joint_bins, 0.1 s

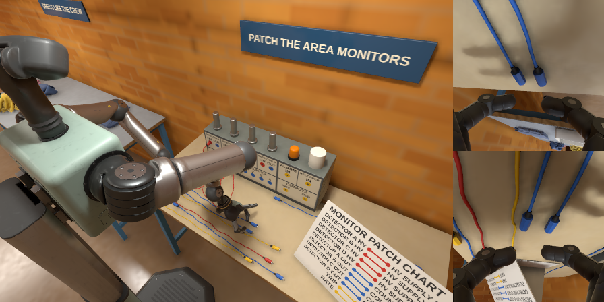R joints 73 15 -135 89 -75 -32 161, 426 -290 52, 16 -55 -82, 96 28 0, 26, tips 0 -23 129, 23 101 131, 0 22 131, -23 102 130. L joints 67 22 -129 94 -76 -50 161, 429 290 47, 33 49 -80, -92 36 -16, 27, tips 0 23 129, 23 -101 131, 0 -21 131, -23 -102 130. Torso joints 926. Base. Camera -61 -646 1071, 56 48 -68, 59 -80 -9

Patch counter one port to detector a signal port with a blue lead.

127 127 128 127 127 129 128 53 128 128 128 128 128 128 128 128 128 128 128 128 128 128 128 128 128 128 128 54 128 128 128 128 128 128 128 128 128 128 128 128 128 128 128 128
